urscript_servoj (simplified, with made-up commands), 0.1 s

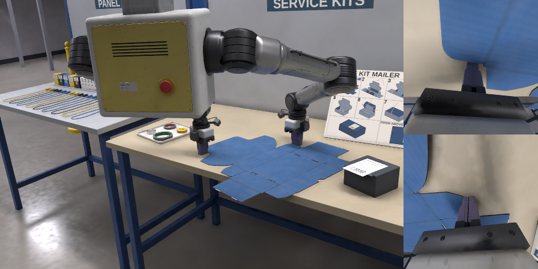R joints 63 52 -94 83 75 -63 -19, 520 -370 814, 0 0 -100, 81 -59 0, 0. L joints 61 16 -102 99 59 -77 54, 388 -6 812, -1 0 -100, -59 -81 0, 0. Torso joints 399. Base. Camera -1055 -441 1416, 90 27 -33, 26 -96 -7
right: servoj([1.0977, 0.9076, -1.6343, 1.4500, 1.3078, -1.1067, -0.3294])
right: rq_move(255)
left: servoj([1.0726, 0.2735, -1.7728, 1.7250, 1.0365, -1.3441, 0.9366])
left: rq_move(255)
set_torso([0.399])
set_base([0.000, 0.000, 0.0000])

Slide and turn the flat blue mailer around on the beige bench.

right: servoj([1.0823, 0.9385, -1.6212, 1.4720, 1.3102, -1.1049, -0.2291])
right: rq_move(241)
left: servoj([1.1031, 0.2679, -1.7656, 1.6307, 1.0849, -1.3019, 0.7332])
